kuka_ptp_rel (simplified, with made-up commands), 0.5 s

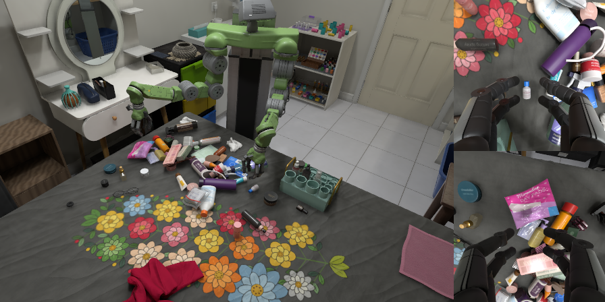R joints 50 4 85 22 123 144 -87, 391 -564 194, 0 0 -100, -94 33 0, 47, tips 19 -32 146, 18 31 146, -18 32 147, -18 -32 146. L joints -8 12 72 20 52 -121 97, 610 72 157, 8 -20 -98, -70 -71 9, 32, tips 18 24 147, 18 -24 147, -18 -24 147, -18 24 147. Torso joints 422. Base. Camera 1723 72 1163, -78 -9 -62, -13 99 3

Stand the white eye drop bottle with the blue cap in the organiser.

R: PTP_REL {A1 -0.02, A2 0.14, A3 -0.16, A4 -0.03, A5 0.03, A6 -0.05, A7 0.05}
L: PTP_REL {A1 -1.92, A2 2.95, A3 -4.31, A4 -1.78, A5 -4.63, A6 0.84, A7 1.22}
L: GRIP(32.5)
